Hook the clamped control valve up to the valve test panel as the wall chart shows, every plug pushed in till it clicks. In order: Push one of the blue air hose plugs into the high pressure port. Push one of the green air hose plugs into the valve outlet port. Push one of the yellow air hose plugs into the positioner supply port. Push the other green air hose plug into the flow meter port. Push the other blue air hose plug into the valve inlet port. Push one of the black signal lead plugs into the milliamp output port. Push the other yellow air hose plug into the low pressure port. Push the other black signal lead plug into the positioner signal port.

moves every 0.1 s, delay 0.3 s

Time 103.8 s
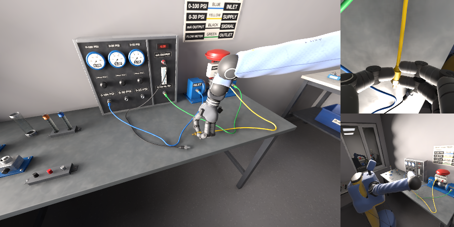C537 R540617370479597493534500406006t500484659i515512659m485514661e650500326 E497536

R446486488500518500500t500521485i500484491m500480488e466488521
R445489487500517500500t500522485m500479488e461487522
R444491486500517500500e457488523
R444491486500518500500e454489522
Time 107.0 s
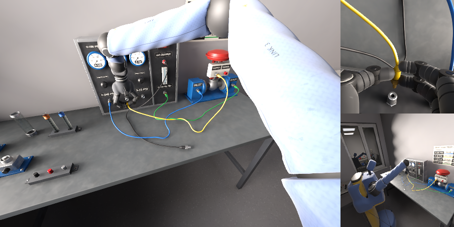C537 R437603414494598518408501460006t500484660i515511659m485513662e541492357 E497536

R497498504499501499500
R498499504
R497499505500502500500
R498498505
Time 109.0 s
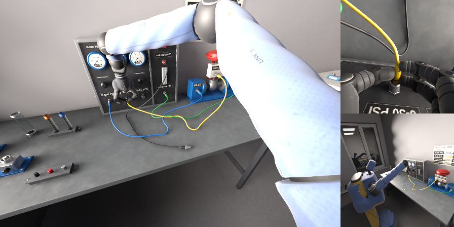C537 R434603424494598517407501462005t500484659i515511659m485513662e533496358 E497536

hold
R499498500
hold
hold
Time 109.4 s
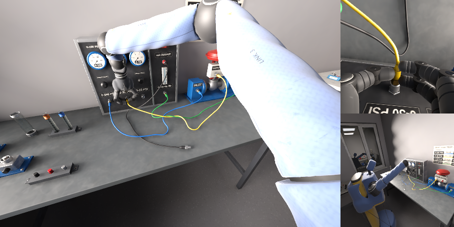C537 R434603423494598517407501462005t500484659i515511659m485513662e534495358 E497536

R499498499t500520486i500486492m500481488
Rt500510493i500495496m500491493
Rt500497499i500507500m500504497
Rt500491499i500512501m500510498
R499498499501500500500t500490499i500513501m500511498
R499498498t500491500i500508501m500508500
Rt500497500i500503500
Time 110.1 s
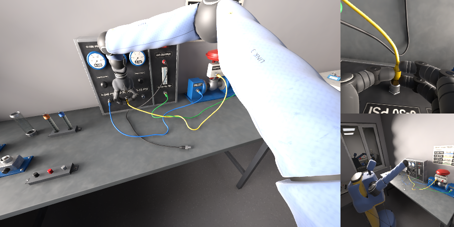C537 R434603423494598517407501462009t500483659i515514659m485515660e535495357 E497536

R500497497t500500501m500500501
R503487489t500502500
R507476478
R510469466
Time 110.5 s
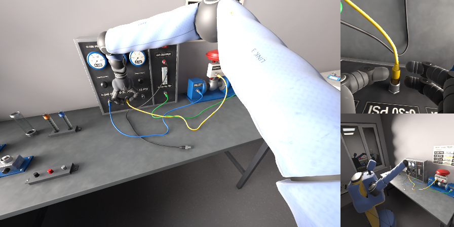C537 R434602423494598518407501462028t500473658i515524660m485524659e535495357 E497536

R512471460e521478492
R511477463
R509484471
R504492483
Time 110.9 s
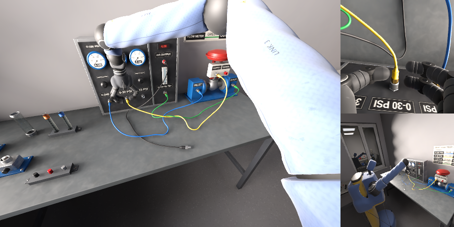C537 R437593412494598518407501462026t500475658i515524660m485523660e544486354 E497536

hold
R498500499499500499500
hold
B500501500
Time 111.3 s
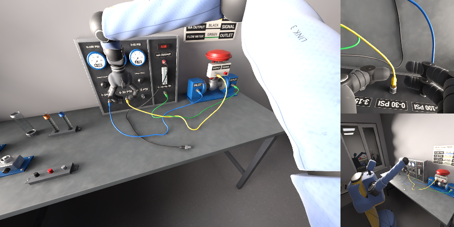C537 R441587403494598518407501462026t500475658i515524660m485523660e548482353 E497536

B498509500
B496523500
B494538500
B492548500
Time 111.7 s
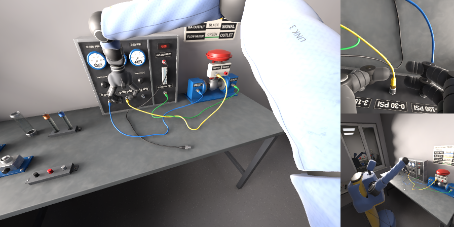C537 R441588403495598518407502462026t500475658i515524660m485523660e547482353 E497536

B491551500
B492548501
B493539501
R504499500 B496525500
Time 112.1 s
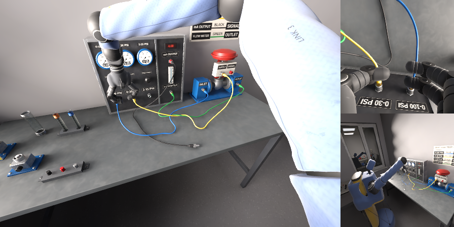C537 R440588403495598517407502462026t500475658i515524660m485523660e544482352 E497536

hold
hold
hold
hold
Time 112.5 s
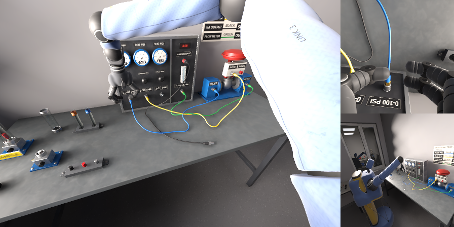C537 R441588403495598518407502462026t500475658i515524660m485523660e549482353 E497536

hold
hold
hold
hold
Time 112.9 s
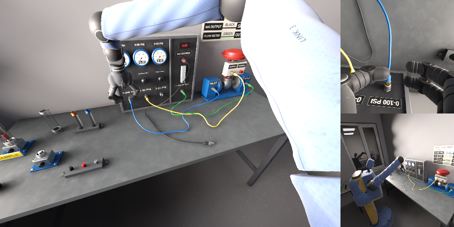C537 R441588403495598517407502462026t500475658i515524660m485523660e547482353 E497536

R513500493500506500500e508490495
R528500486500513500500e520484492
R539499481501517500500e531490496
R542501480501519500500e535498500
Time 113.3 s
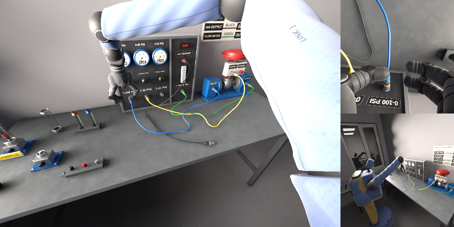C537 R441588403495598517407502462026t500475658i515524660m485523660e548482353 E497536

R543502481500519500500e531491494
R542502481499519500500e528484488
R542501480500520500500e529488490
R543500480500520499500e531496495
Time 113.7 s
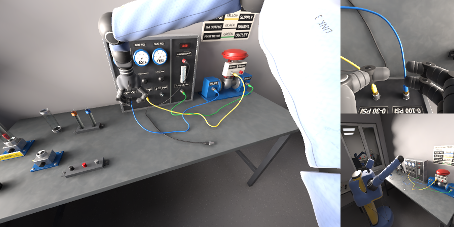C537 R458589396499598520401501488026t500475658i515524660m485523660e563476350 E497536

R543501481499519499500e528491491
R543502481499519500500e525484485
R543501481500520499500e527488487
R543501480500520499500e530498492
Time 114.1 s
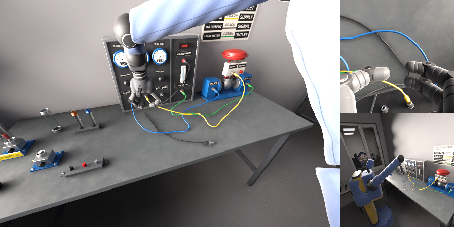C537 R477589388504598520401501517026t500475658i515524660m485523660e576471345 E497536

R543501481500519499500e532502494
R543501482500519499500e527493487
R542501481500520499500e523485481
R542501480500520499500e526490483
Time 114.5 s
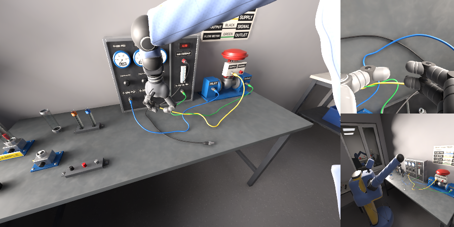C537 R496590380509598519410500544026t500475658i515524660m485523660e589467340 E497536

R542501481500519499500e531499488
R543501482499519499500e534504490
R543501482499520499500e534505489
R543502481500520499500e534505488
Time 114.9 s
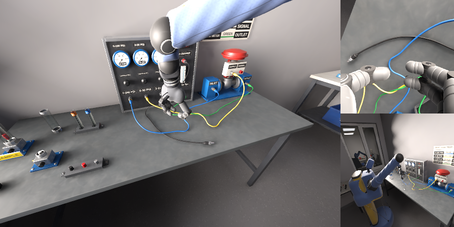C537 R515591372514598516427500568026t500475658i515524660m485523660e601463333 E497536

R541504481500519499500e533507489
R539507482500519499500e531510491
R535515485500520499500e526514496
R528523488499519499500
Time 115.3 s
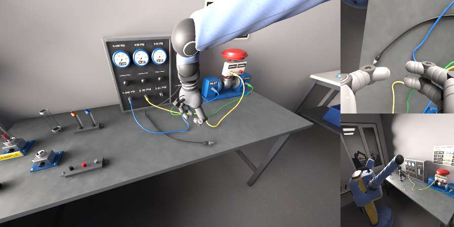C537 R533593365518598511449499586026t500475658i515524660m485523660e615465327 E497536

R516528492499515499500
R507528496500510499500
R501517498500505499500
hold
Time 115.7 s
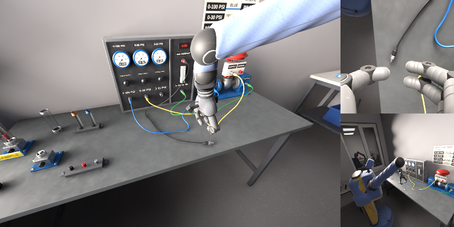C537 R547601359521598505475500597026t500475658i515524660m485523660e624472328 E497536

hold
hold
hold
hold
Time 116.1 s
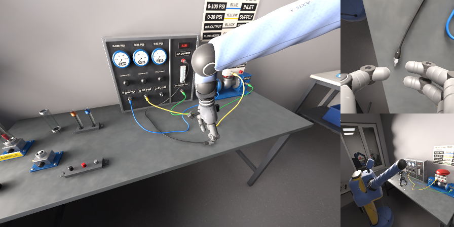C537 R548607358522597504482501598026t500475658i515524660m485523660e623474330 E497536

R498499500
R497499500
hold
hold
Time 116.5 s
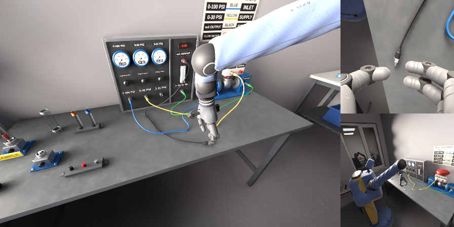C537 R548607359522597504481501598026t500475658i515524660m485523660e623474331 E497536

hold
R499508499e500505504
R498518499501499500500e499510509
R498525499501498500500e498516513
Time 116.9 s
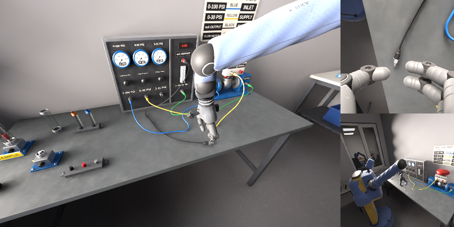C537 R548607359522597504481501598026t500475658i515524660m485523660e623475331 E497536

R499527499501498500500e498518514
R499525498e500517512
R499520498500499501500e502515509
R499515498
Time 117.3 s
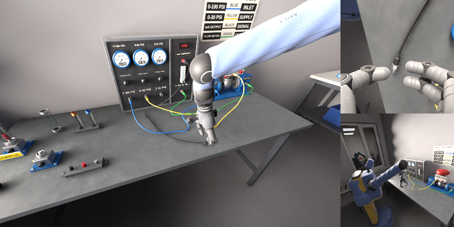C537 R548617359522597505479500598026t500475658i515524660m485523660e621479336 E497536

R499510499
R499507499
R499504499
R499501499
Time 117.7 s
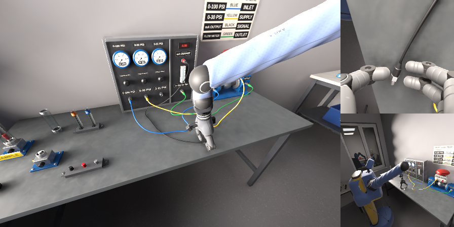C537 R548625359522598505478500598026t500475658i515524660m485523660e620484339 E497536

R499500499i500500501
Rt500503500i500497501m500495500
R499500499t500504500i500496501
Rt500504500i500496501m500495500
Rt500504500i500496501m500495500
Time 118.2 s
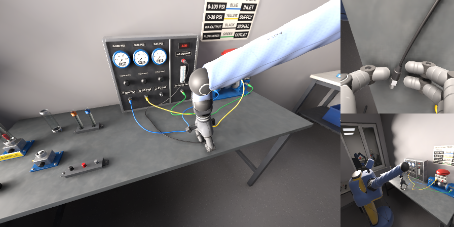C537 R547626359521598505479500598025t500475658i515523659m485523660e620485340 E497536

Ri500496501m500495500
Rt500503500i500496501m500495500
Rt500503500i500496501m500495500
Rt500504500i500496501m500495500
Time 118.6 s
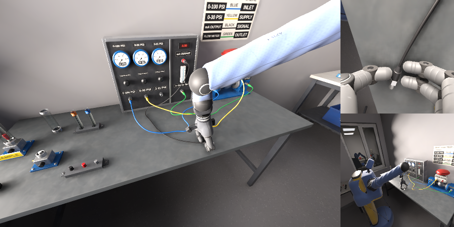C537 R547626359521598505479500598015t500480658i515518659m485517660e620485340 E497536

Rt500499500m500495500
Rt500500499i500501501m500499499
Rt500504498i500498500m500496498
Rm500497498
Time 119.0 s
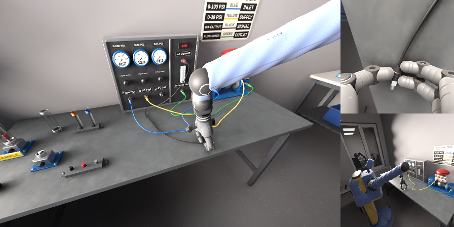C537 R547626359521598505479500598008t500483659i515514659m485512661e620485340 E497536

Ri500498500
Rt500505498m500496498
Ri500497499
R501498499500499499500t500506497m500495497
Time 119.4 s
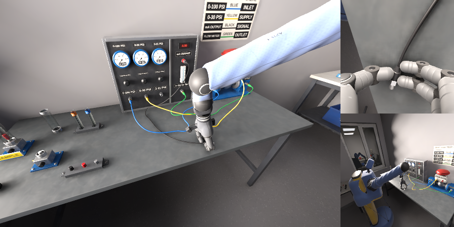C537 R547626359521598505479500598008t500482659i515514659m485512661e620485340 E497536

R511489500500495499500
R523480502500490500500t500507497i500496499m500494497
R537480503500486500500e543495468
R546486505500485500500t500508496i500495498m500493496e548501465
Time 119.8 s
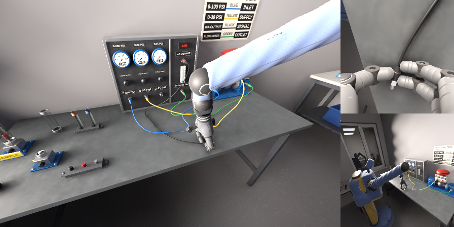C537 R550625359522597505476500597008t500483659i515514659m485512661e622484338 E497536

R549493506500485500500m500492496e551509465
R549496507500485499500t500509495i500494497e551515465
R550497508500486499500e549517463
R550496509500486499500t500510495m500491495e547519461
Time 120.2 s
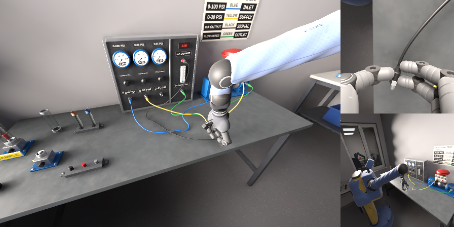C537 R567619362519598509456500590007t500483659i515513660m485512661e642484324 E497536

R549493511501486499500t500510494i500493497e544520461
R548492513501486499500m500490495e541521461
R548491515500485499500e537521462
R548490517500485499500t500511493i500492496m500489494e532522464
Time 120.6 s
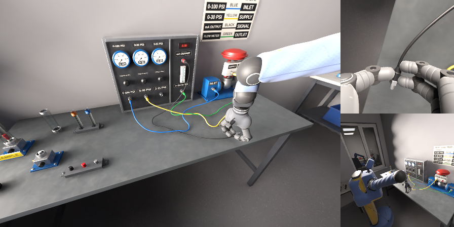C537 R586618365517598512440500580007t500484659i515513660m485512661e657489311 E497536

R547489518501486499500e528522466
R546488519501486499500t500512493i500491496m500488494e524521470
R545487521501486499500e520519474
R544486522500486498500t500513492i500491495m500487493e517517478
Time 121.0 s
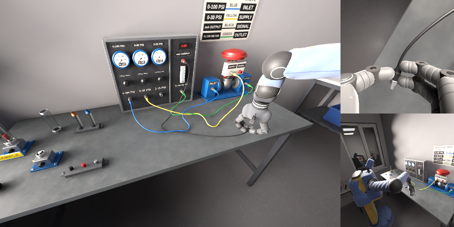C537 R609614374513598516422500563006t500483659i515513660m485512661e676500291 E497536

R542485524500485498500e511512484
R539482528501484499500t500515491i500490495m500486493e506507490
R533478534501484499500e501502499
R527477537501484499500e498505509
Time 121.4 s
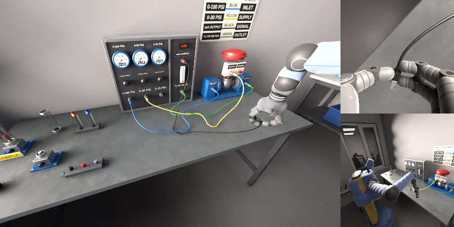C537 R626610382510598518412500547006t500483659i515513660m485512661e682506283 E497536

R518475541500485499500t500516490i500489494m500485491e493501518
R512474543501485499500e486490523
R507473544501485498500t500517489i500488494m500484491e481482526
R504472543501486499500e478481529
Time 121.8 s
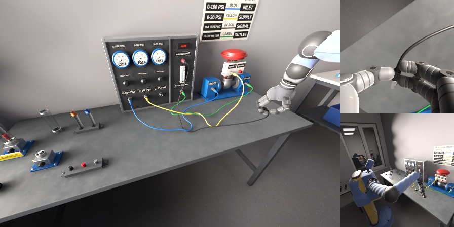C537 R640602397505598519403500525006t500483660i515512660m485512662e683507282 E497536

R502472544501486499500t500518488i500487493m500483490e476482530
R503473545501486499500e474484532
R503475545501486499500t500519488e471485534
R501476545501486499500t500520487i500486492m500482489e468486536
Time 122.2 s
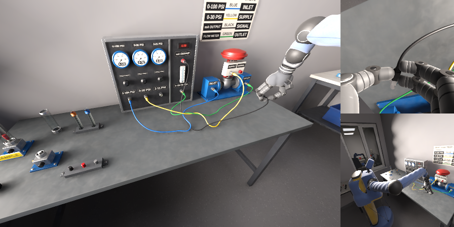C537 R643590418501598520400501501006t500483660i515512660m485512662e672498296 E497536

R498479546501486499500e464489540
R495481548501486500500
R493486549501487499500t500521486i500485492m500481489e461507548
R490492548501489499500t500522485i500485491m500480488
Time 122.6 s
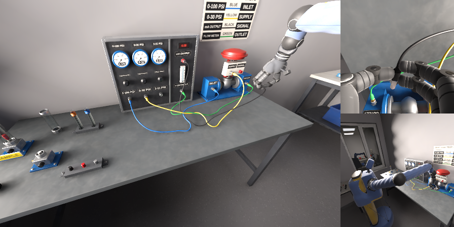C537 R644581436498598520402501483006t500484660i515512660m485512662e662493307 E497536

R489497540501491499500
R489498531501493499500t500521486i500485492
R493498516501496500500t500522485i500484491
Ri500485491
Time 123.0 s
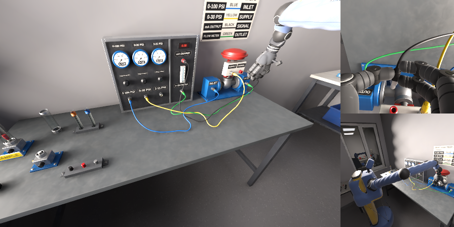C537 R640577458494598518407501463005t500484660i515512660m485512662e640493330 E497536

R501498498t500519488i500487493m500483490
R500498498501500499500t500518489i500488494m500484491
R498498499501500499500
R498498499
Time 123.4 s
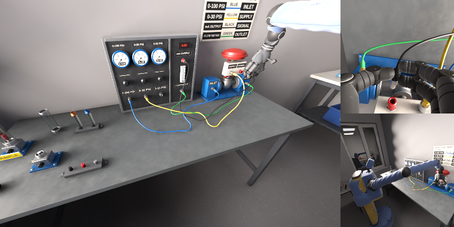C537 R639577463493598519408501460005t500484660i515511660m485512662e636494334 E497536

hold
R498498500
R497498502500499500500
R497498503
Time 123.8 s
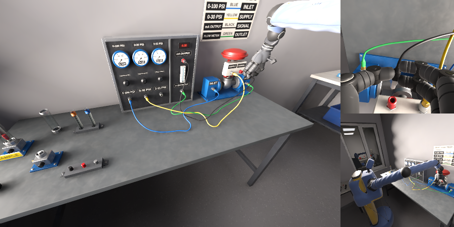C537 R639577463494598520408502460005t500484660i515512660m485512662e636494334 E497536

R497497504500498500500
R497496504
R496497503501499499500
R497497503501499499500
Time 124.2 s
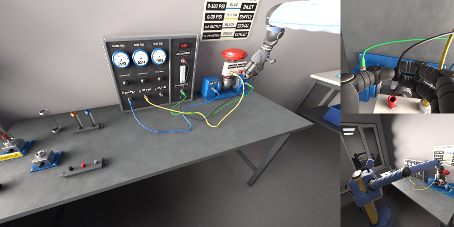C537 R638577465493598519409502459005t500484660i515512660m485512662e634494336 E497536

R497497503
R497497504500499500500
R496498504500498500500
R496497503
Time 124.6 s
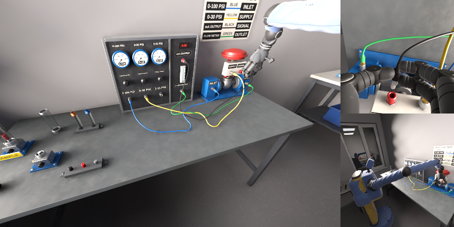C537 R637576467493598520410503457005t500484660i515512660m485512662e631494338 E497536

R497497503501499499500
R497498503
R497498503
R497498504
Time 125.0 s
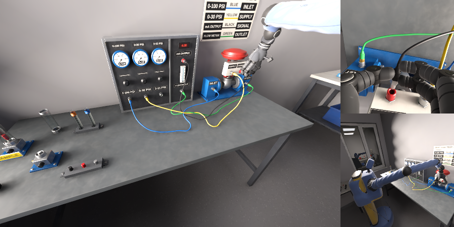C537 R636576469493598520410503456005t500484660i515512660m485512662e629495339 E497536

R497497505
R497498504
R497497504500500500500
R497498503
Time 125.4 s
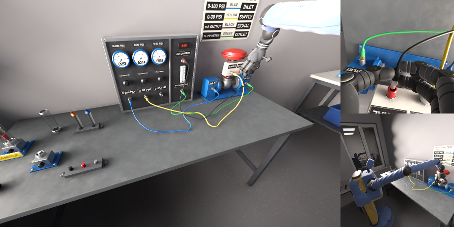C537 R635576471493598520411503455005t500484660i515512660m485512662e627495341 E497536

R497498504t500520487i500486492m500481489
R497498505t500521485i500484491m500480488
R496498505t500523483i500483490m500478486
R496498505
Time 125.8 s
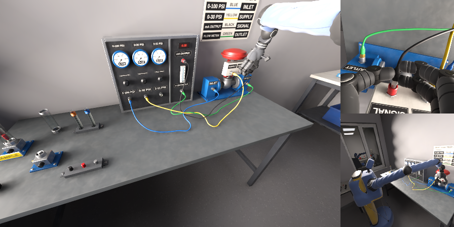C537 R634576474493598520411503455005t500484661i515512660m485512662e622497345 E497536

R496498505
R496498506
R496498505
hold
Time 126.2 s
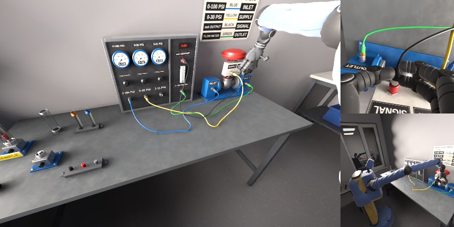C537 R634576476493598520411503455005t500485660i515512660m485512662e619498347 E497536

R499499499
R498498498
hold
hold
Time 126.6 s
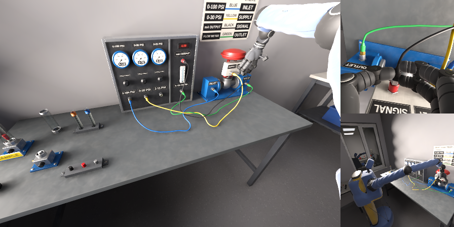C537 R634576476493598520411503455005t500485660i515512660m485512662e617499349 E497536

hold
hold
R496498498
Rt500519486i500487492m500482488
R497498497t500506493i500498497m500496494
